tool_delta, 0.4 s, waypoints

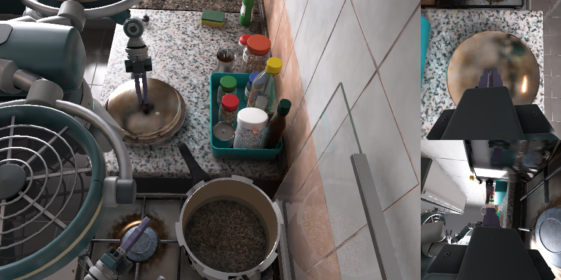R -123 877 306, 58 -9 81, 5 100 7, 0. L -176 880 722, 7 86 -51, -99 0 -14, 8. Camera 1016, 4 84 54, 100 -5 0

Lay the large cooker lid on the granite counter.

R500500500500500500540 L499500498500500500529
